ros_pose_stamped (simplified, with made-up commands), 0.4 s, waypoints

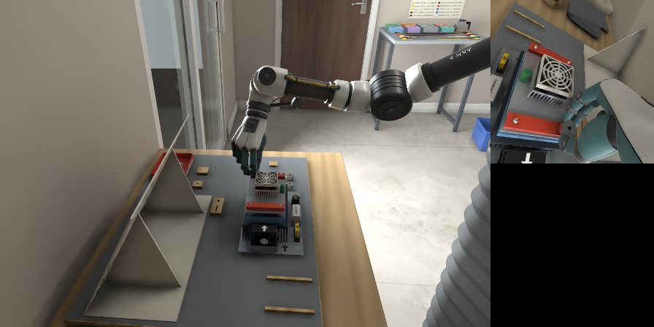R 543 -417 953, 0 0 -100, 60 80 0, 17, tips 14 29 125, 24 62 125, 6 61 125, -10 40 66, -21 39 59. Base. Camera 728 378 1466, -17 -84 -52, -98 21 -2
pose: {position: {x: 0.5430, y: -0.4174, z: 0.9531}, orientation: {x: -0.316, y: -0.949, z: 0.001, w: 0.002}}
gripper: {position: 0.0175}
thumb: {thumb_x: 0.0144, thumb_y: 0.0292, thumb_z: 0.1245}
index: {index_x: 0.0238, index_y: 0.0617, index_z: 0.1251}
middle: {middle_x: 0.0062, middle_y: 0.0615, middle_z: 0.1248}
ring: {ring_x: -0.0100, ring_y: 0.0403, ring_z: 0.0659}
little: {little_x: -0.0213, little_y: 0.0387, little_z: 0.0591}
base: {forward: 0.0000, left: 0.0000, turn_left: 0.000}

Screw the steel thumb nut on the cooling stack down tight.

pose: {position: {x: 0.5428, y: -0.4177, z: 0.9529}, orientation: {x: -0.570, y: -0.821, z: 0.002, w: 0.001}}
gripper: {position: 0.0007}
thumb: {thumb_x: 0.0158, thumb_y: 0.0435, thumb_z: 0.1207}
index: {index_x: 0.0226, index_y: 0.0576, index_z: 0.1238}
middle: {middle_x: 0.0062, middle_y: 0.0593, middle_z: 0.1234}
ring: {ring_x: -0.0100, ring_y: 0.0403, ring_z: 0.0608}
little: {little_x: -0.0203, little_y: 0.0393, little_z: 0.0560}
base: {forward: 0.0000, left: -0.0001, turn_left: 0.000}
